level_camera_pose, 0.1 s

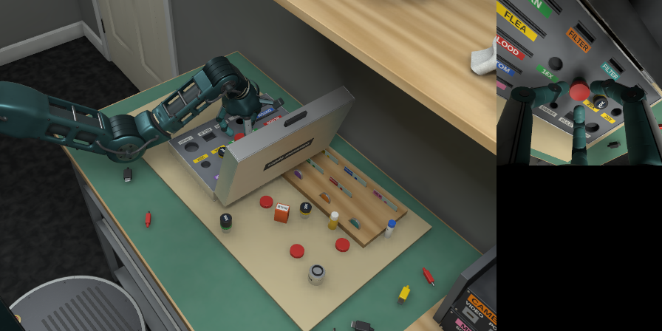R -4 945 958, 0 100 0, -66 0 -75, 37, tips 0 -26 152, 23 13 152, -24 14 151. Base. Camera 1900, 1 75 67, 100 -1 0
R499736490500600500434500425037t500500500i500500500m500500500 B500500500

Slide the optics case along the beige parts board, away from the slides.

R499735490500600500434500425039t500498501
